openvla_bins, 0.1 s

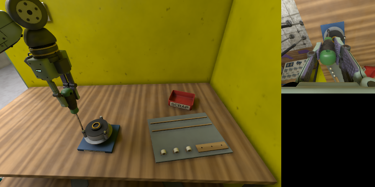R -241 14 447, 6 81 59, 28 -58 77, 31. Base. Camera 511, -6 -81 -58

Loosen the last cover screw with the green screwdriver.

127 128 128 131 163 154 46 128 128 128
